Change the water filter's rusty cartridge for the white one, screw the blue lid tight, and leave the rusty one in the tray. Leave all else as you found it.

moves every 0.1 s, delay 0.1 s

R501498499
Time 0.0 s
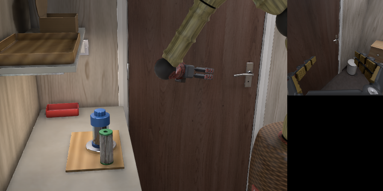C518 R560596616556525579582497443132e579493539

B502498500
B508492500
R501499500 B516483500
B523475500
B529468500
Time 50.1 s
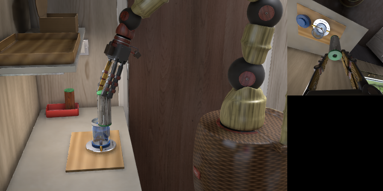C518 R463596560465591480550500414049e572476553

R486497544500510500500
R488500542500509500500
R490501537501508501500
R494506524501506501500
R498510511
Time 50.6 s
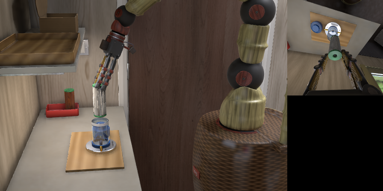C518 R456597579463591484538500408049e566478558

R501508502
hold
R502498499
hold
hold
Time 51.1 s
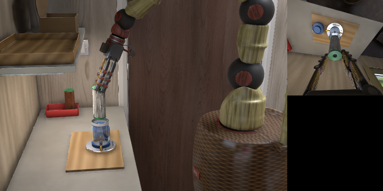C518 R456600580462591485537500407049e564479559

hold
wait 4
R501504499
R501511499
R501517499
R501520499
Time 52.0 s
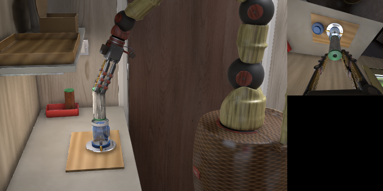C518 R456602580462591485537500407049e563479560

R502525499
R502530499
R501532500
R501531500
R501526500
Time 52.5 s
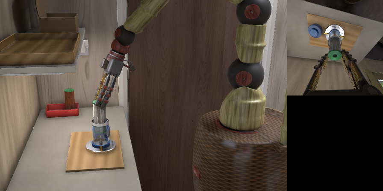C518 R456617580462591485537500407049e555484562

R502519499
R502509499
hold
R502498499
hold
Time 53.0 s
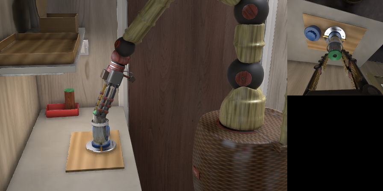C518 R456626580462591485537500407049e551488564

hold
hold
R501499500
R502500500
R502502500
R502502500
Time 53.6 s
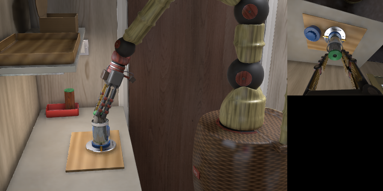C518 R456627580462591485537500407049e551488564

R502503500
R501503499
R501504499
R501503499
R502504499
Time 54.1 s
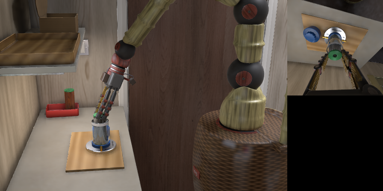C518 R456630580462591485537500407049e549490565

R502503499
R502503500
R501500500
R501498499
hold
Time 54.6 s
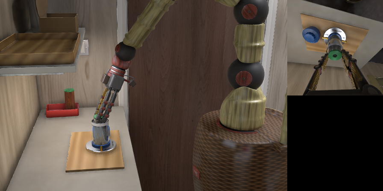C518 R456631580462591485537500407049e549490565

hold
hold
hold
hold
R501498500500500500519
hold
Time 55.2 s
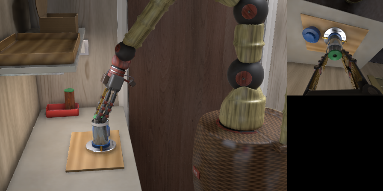C518 R456631580462591485537500407049e549490565

hold
hold
hold
hold
R502499499
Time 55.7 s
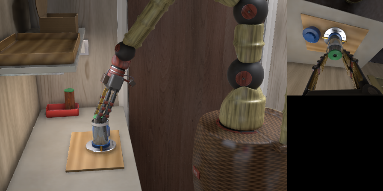C518 R456631580462591485537500407059e549490565

hold
R503496500
R506486502
R509477506501498500500
R507476515503492498500
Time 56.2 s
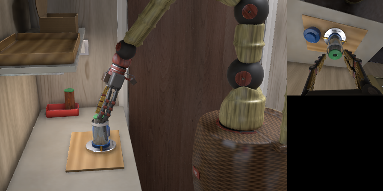C518 R458626582462591485537501407068e553488564

R503483524506487495500
R496492528507484493500
R493498528507483493500
R493500527507483494500
R494499527507483495500
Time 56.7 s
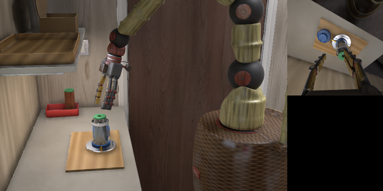C518 R457623594475596486559504420068e548488568

R495499526507483495500
R495503523507483494500
R495508521508483494500
R496514518508483494500
R497522513507484493500
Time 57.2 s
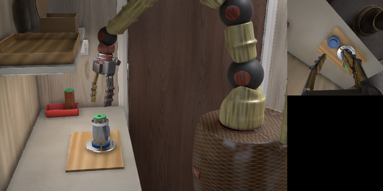C518 R454625607489599492582505443068e539493575

R499528508507485493500
R500529504506489494500
R501522501504493496500
R502511499502496499500
hold
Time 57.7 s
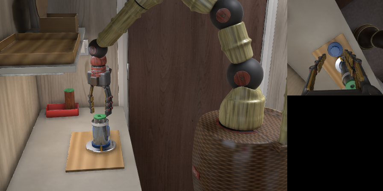C518 R453639610500600500592499462068e528502577

hold
hold
hold
hold
hold
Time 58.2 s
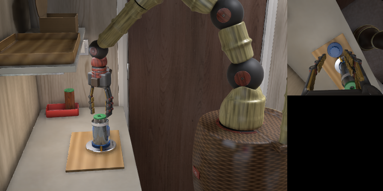C518 R453639610500600500593500462068e527502577

R500509500500500500496
R500520500
R500526500
R500521500
R501517499
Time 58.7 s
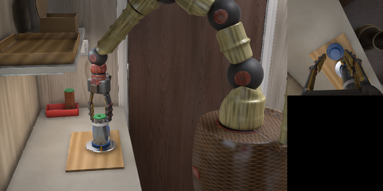C518 R452649610500600500593500462065e523508579

R501514499
R501508499
hold
hold
R502498499500501500460
R502498499500501500460
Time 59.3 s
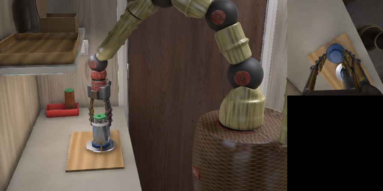C518 R452653610500600500593500462064e521510580

R501498500500500500460
R501498500
hold
R502498499501500500460
R501498499501500500460
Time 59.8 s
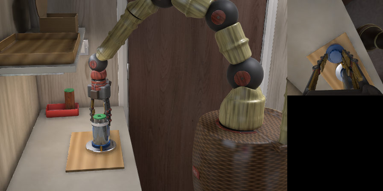C518 R452653610500600500592500462047e521510580

R501498499500500500490
R501498499500500500490
R501498500500500500490
hold
hold
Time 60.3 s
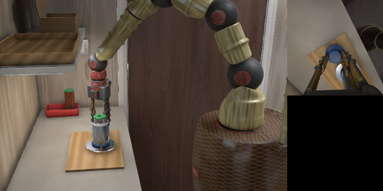C518 R452653610500600500592500462046e521510580

hold
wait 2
R502486499500498500500
R502472499500496500500
R501455499500494501500
R502447499500493500500
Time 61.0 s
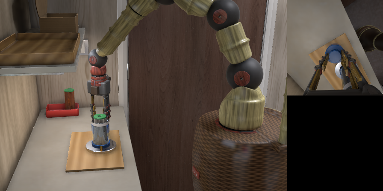C518 R452646610500600500594500465046e524507579

R501441499500492500500
R501442497500491499500
R502447487500488499500
R505455474500485499500
R507471458500482500500
